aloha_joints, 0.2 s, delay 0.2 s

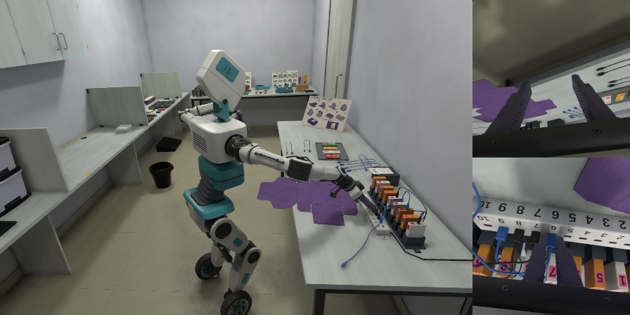R joints 99 81 -123 93 -138 44 -103, 539 -611 60, 57 -41 -71, 58 81 0, 15. L joints 115 91 -103 114 -67 71 148, 427 330 212, 33 -47 -82, 82 58 0, 70. Torso joints 320. Base. Camera -564 -1269 860, 45 80 -40, 86 -51 -6
[2.002, 1.593, -1.797, 1.998, -1.173, 1.232, 2.575, 0.55, 1.736, 1.408, -2.146, 1.628, -2.410, 0.766, -1.799, 0.11, 0.320, 0.000, 0.000, 0.000]

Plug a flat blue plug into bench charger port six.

[2.002, 1.597, -1.797, 1.999, -1.173, 1.233, 2.573, 0.55, 1.743, 1.415, -2.141, 1.640, -2.409, 0.779, -1.807, 0.23, 0.320, 0.000, 0.000, 0.001]
